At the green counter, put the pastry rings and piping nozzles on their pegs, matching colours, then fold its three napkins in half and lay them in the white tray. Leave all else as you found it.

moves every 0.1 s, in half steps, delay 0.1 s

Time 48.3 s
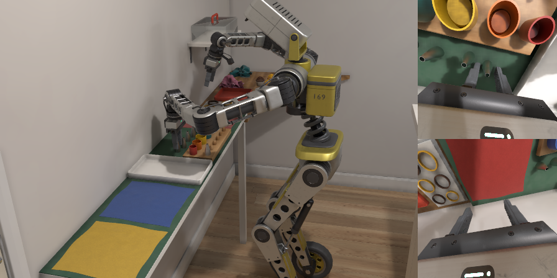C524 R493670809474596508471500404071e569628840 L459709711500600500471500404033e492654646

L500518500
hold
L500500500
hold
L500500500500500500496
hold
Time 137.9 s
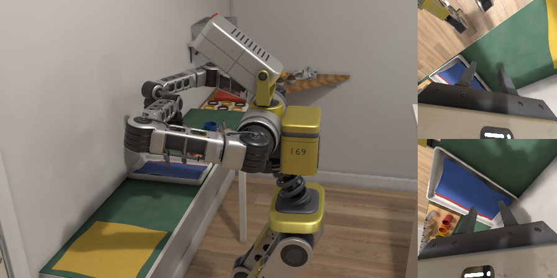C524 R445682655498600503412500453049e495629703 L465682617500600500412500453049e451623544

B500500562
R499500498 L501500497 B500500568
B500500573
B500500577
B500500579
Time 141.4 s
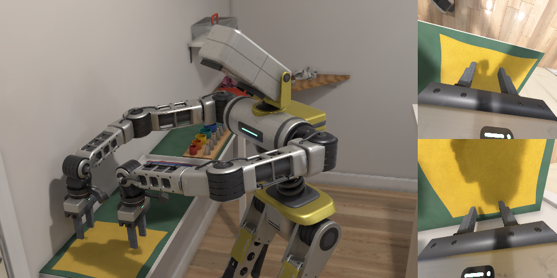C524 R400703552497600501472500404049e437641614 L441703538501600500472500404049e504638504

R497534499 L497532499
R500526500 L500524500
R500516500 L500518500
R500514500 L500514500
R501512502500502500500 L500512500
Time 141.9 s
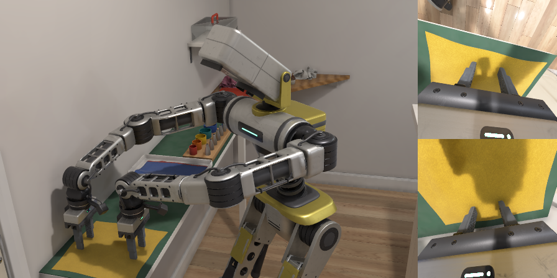C524 R399711551496600501472500404049e438646612 L440711537500600500472500404049e503643505

R500508500 L501508502
R500504500
hold
hold
R500504500500500500496 L500504500500500500496
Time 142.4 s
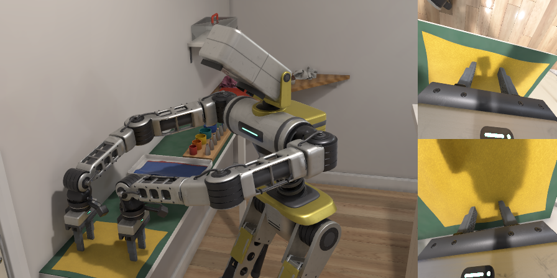C524 R399712551496600501471500404049e438646612 L440713537500600500472500404049e503644506

hold
hold
hold
R500504500500500500496 L500504500500500500496
hold
R500504500500500500497 L500504500500500500497
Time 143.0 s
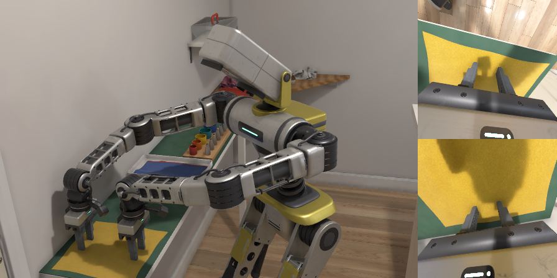C524 R399712551496600501471500404042e438646612 L440713537500600500471500404042e503644506

hold
hold
hold
R500504500500500500496 L501504497500500500496
hold
hold
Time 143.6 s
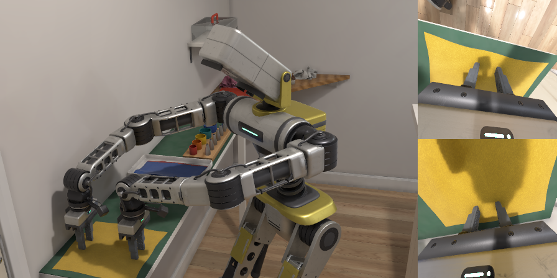C524 R399712551496600501471500404035e438646612 L440713538500600500471500404035e504644505

hold
R500504500500500500496 L499504498499500498496
hold
R500504500500500500497 L500504500500500500497
hold
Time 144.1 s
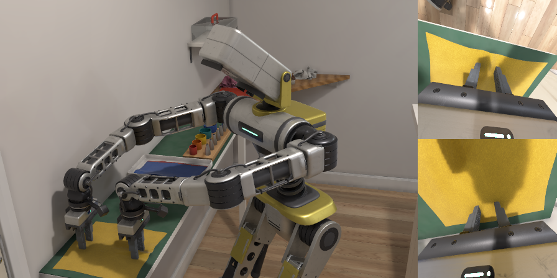C524 R399712552496600501472500404029e438646612 L440713537500600500471500404029e503644506

hold
hold
R499504498500500500496 L502504499500500500496
hold
hold
hold
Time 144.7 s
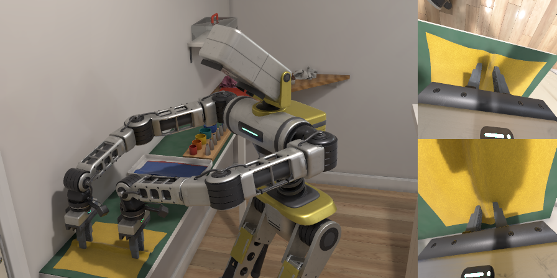C524 R399712551496600501472500404025e438646612 L440713537499600500471500404025e504644505

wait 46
R500504500500500500496 L500504500499500498496
hold
R500504500500500500497 L500504500500500500497
hold
hold
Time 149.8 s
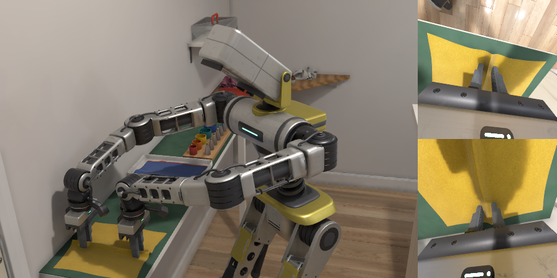C524 R399712551496600501472500404019e438646612 L440713538500600500471500404019e503644506

hold
R500504500500500500496 L501504497500500500496
hold
hold
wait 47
R500504500502500499496 L499504498499500498496
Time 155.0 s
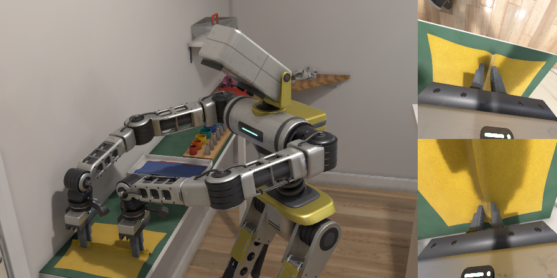C524 R399712551496600501472500404015e438646612 L440713538499600500471500404015e504644505

hold
R500504500500500500497 L502504499500500500497
hold
hold
hold
R500504500499500498497 L500504500499500498497
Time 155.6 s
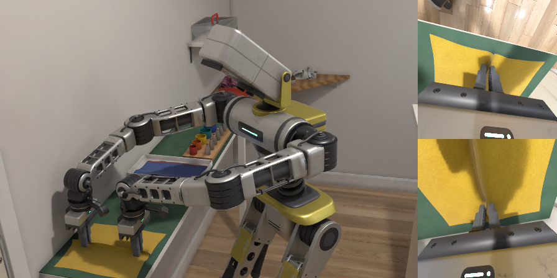C524 R399712551496600501472500404008e438646612 L440713537499600500471500404008e504644505

hold
R500504500502500499497
hold
L502504499500500500497
R500504500500500500506
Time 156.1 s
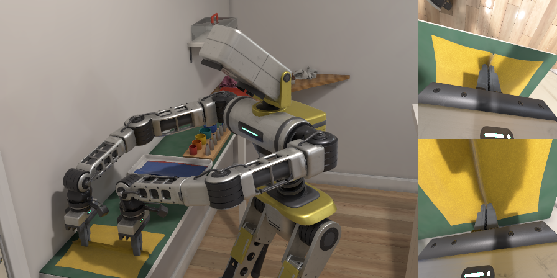C524 R399712551496600501472500404002e438646611 L440713537500600500471500404002e503644506

hold
L499504498500498500506
hold
hold
hold
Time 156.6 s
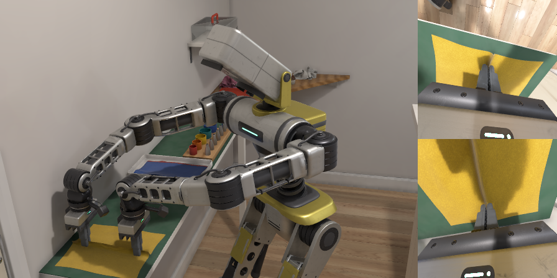C524 R399712551496600501472500404002e438646611 L440713537499600500472500404002e504644505

hold
R500492500 L502492499
R501480502 L502478499
R498466501 L499466498e497478499
R500462500 L500462500e499474498
R500460500 L500460500e499478498
R500460500e499490503 L500460500e501478497
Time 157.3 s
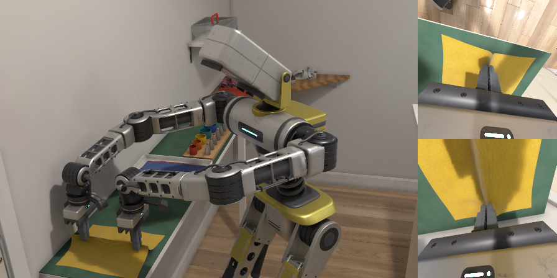C524 R399706551496600501472500404002e437643612 L440707537499600500472500404002e504640505

R498460501e498478501 L500460500
R498464501 L500462500
R500460500 L500462500
R500460500 L500460500
R500460500 L500462500
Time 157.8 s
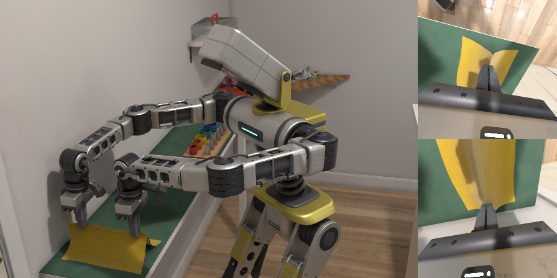C524 R399697551496600501472500404002e437638613 L440697537499600500472500404002e504635504

R500460500 L500462500
R500462500 L500462500
R500462500 L502460499499500498500e503474503
R502462499 L503460501
R503460501 L503460501
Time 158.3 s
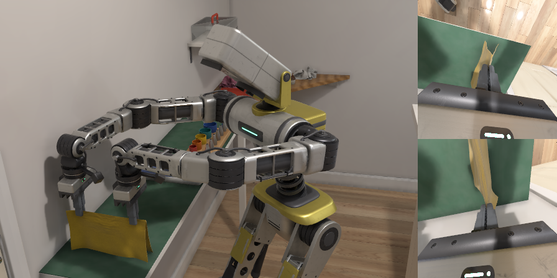C524 R399685551496600501472500404002e437633613 L440685537500600500472500404002e505629504

R504462501 L506462505
R509464501 L509464510
R516468503500494500500 L517470515500496500500
R523474505500488500500 L525472519500490500500
R527480504500486500500 L531478524500486500500
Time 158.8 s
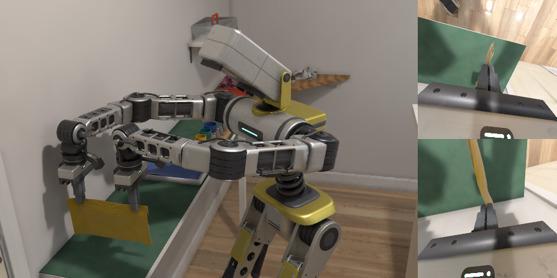C524 R401675552496600501473500404002e437628614 L443675539500600500473500404002e506624504

R529484505499486498500 L534486527500484500500
R531490505499486498500 L536492528502484499500e510484491
R532492507500486500500 L537492530502486499500
R532494507500486500500 L537492530500486500500
R532494507500486500500 L537494532500486500500
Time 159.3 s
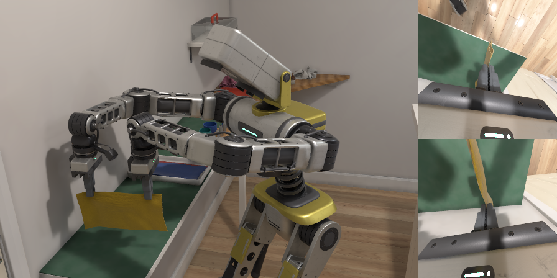C524 R409671553496600500486500401002e436626620 L452671547500600500486500401002e508620502

R533496506502484499500 L536496533501486497500
R536496507502484499500 L537494530501486497500
R538494509500486500500 L537494530500486500500
R538494509499486498500 L537496530500484500500
R538496507499486498500 L537496530500484500500e503486503
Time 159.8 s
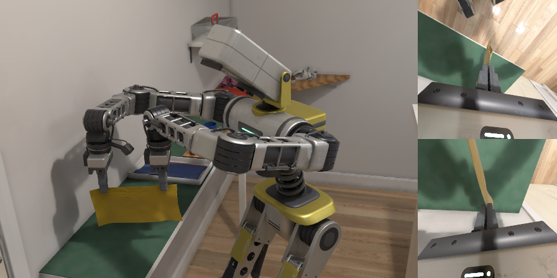C524 R419669555496600500500500400002e435625625 L462669555500600500500500400002e510617501

R538496507500486500500 L537496530500486500500e504482505
R536496507500486500500 L534496529500486500500
R534496508500486500500 L532496528501488497500
R527498506500490500500 L526498521501490497500
R518498503500494500500 L519498515500492500500
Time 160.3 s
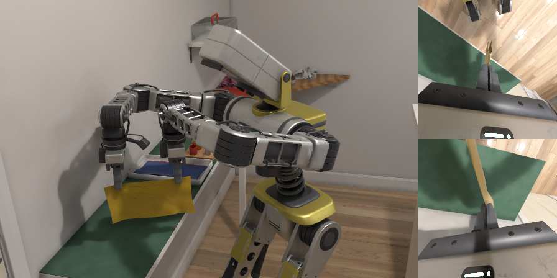C524 R429668557496600499514500401002e435625629 L472668563500600500514500401002e510614502

R509498501501496497500
hold
R500500500500500500500 L500500500
hold
hold
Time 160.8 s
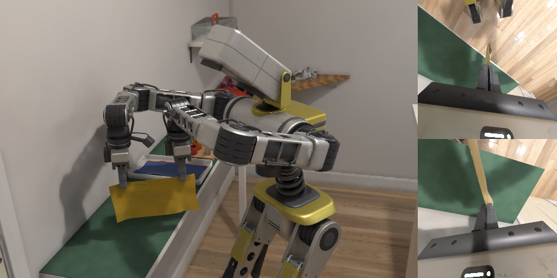C524 R431668558497600500517500401002e435625629 L474668565500600500517500401002e510613503

hold
hold
B500500499
B500500494
B500500484
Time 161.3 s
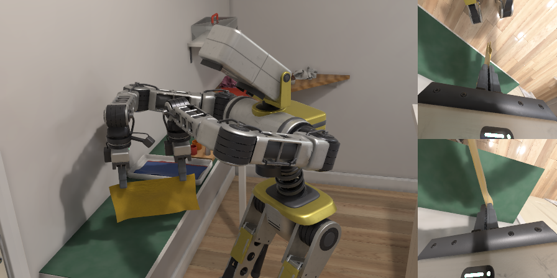C524 R431668558496600500517500401002e435625629 L474668565500600500517500401002e510613503

B500500473
R499500503 B500500463
L501500502 B500500454
B500500446
B500500439
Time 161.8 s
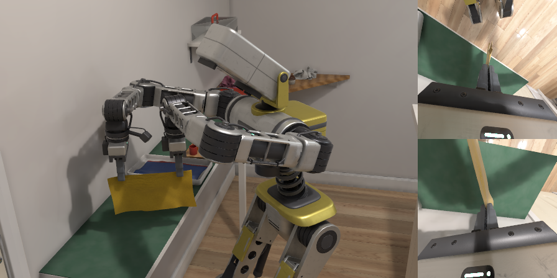C524 R428668571496600500506500400002e439625642 L471668573500600500506500400002e500613507

B500500432
R499500503 L501500502 B500500427
B500500423
B500500421
L500500500 B500500421
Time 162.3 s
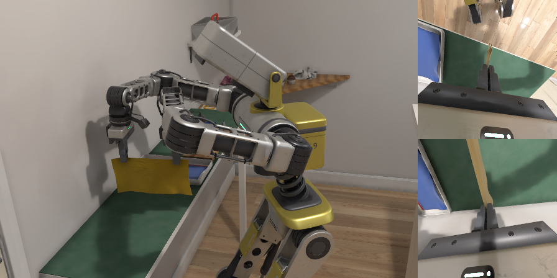C524 R425668604497600501480500402002e455625669 L468668595500600500480500402002e479613523

B500500421
B500500423
B500500427
B500500432
B500500438
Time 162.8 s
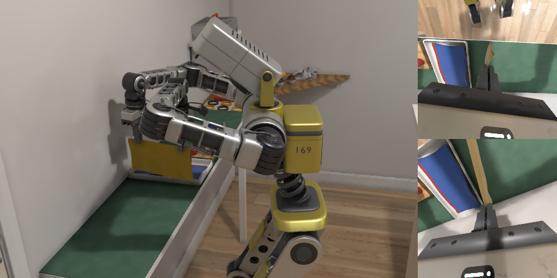C524 R433668639497600502452500412002e480625693 L471668618500600500452500412002e461613547

B500500445
R499500498 B500500453
L499500498 B500500462
B500500472
B500500483
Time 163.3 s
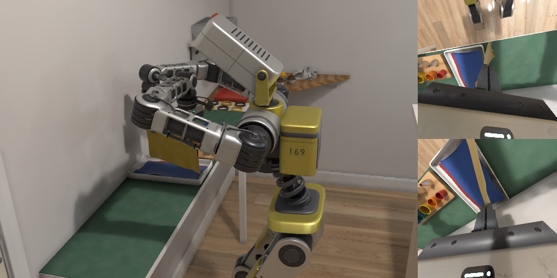C524 R443668660497600502437500423002e501625704 L477668632500600500437500423002e453613565

R499500498 L499500498
hold
hold
hold
hold
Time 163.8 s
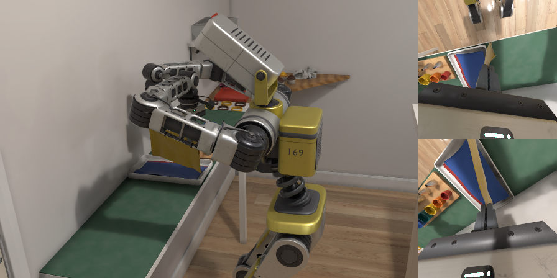C524 R446668664497600503434500425002e504625705 L478668635500600500434500425002e452613567

hold
hold
hold
hold
hold
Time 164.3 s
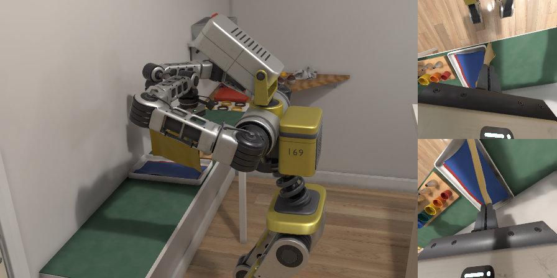C524 R446668664497600503434500425002e504625705 L478668635500600500434500425002e452613567

hold
hold
hold
hold
hold
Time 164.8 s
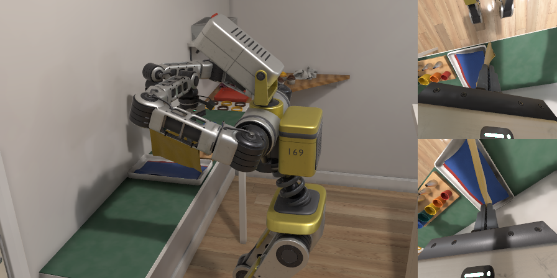C524 R446668664497600503433500425002e504625705 L478668635500600500434500425002e452613567

hold
hold
hold
hold
hold
R496502508502496499500 L500502513502496499500
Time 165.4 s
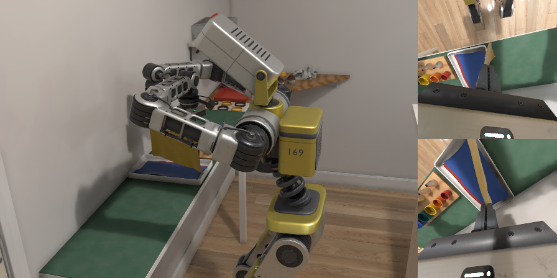C524 R446668664497600503433500425002e504625705 L478668635500600500434500425002e452613567

R492504515505490496500 L502504527505490496500
R490506520507486496500 L501506537507486496500
R488506523507484496500 L501506544507484496500
R489508525507484496500 L502506546507484496500
R487508525507484496500 L502508547509484495500
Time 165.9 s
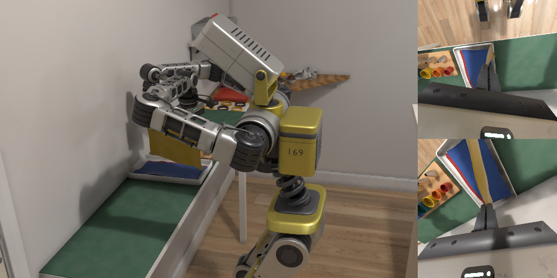C524 R444669668500600507441505420002e503625704 L479669642503600504441505419002e453615572

R487508525509484495500 L502508546509484495500
R489508525509484495500 L502508546509484495500
R490510522509486495500 L501508544509484495500
R490510522508486498500 L501510542510486497500
R492510521508486498500 L500512540508486498500
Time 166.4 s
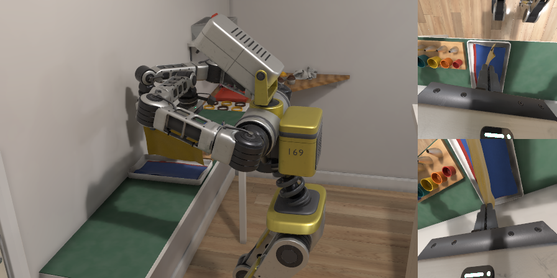C524 R441671675503599514454514412002e501625703 L479671655506599512455514412002e455618579

R492510521508486498500 L501510542508486498500e510504520
R491512519508486498500 L501512542510486497500e510502520
R491512519510486497500 L500512540510486497500e508508518
R493512517508486498500 L501512535507486496500
R494514514506488498500 L501514529507488496500
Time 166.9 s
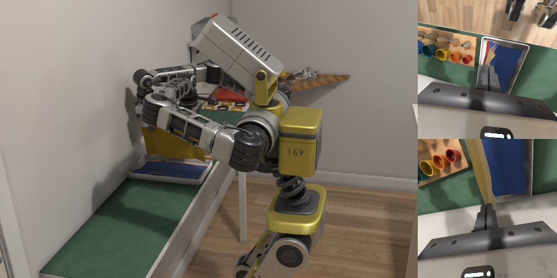C524 R438674680503597522466522408002e500626702 L479674666507598520467522408002e457620585

R497518511506494498500 L502518518506494498500
R498520507 L501520510
R499520504502500499500 L502520506502500499500
R501522504502500499500 L501520502502500499500
R499522498504500499500 L499520496504500499500
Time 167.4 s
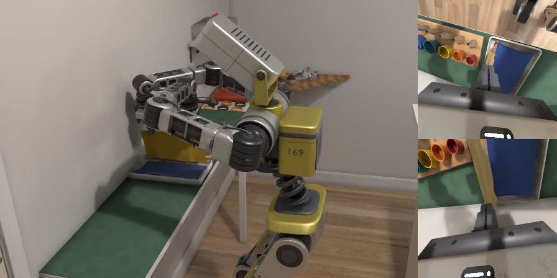C524 R438679683504596526472526408002e500628702 L480679670507597525472526407002e458624587

R498518492504500499500 L499520492506500498500
R496516487504500499500 L496518489506500498500
R495514485506500498500 L496514487504500499500
R495514485506500498500 L495512485506500498500
R495512485506500498500 L495512483506500498500
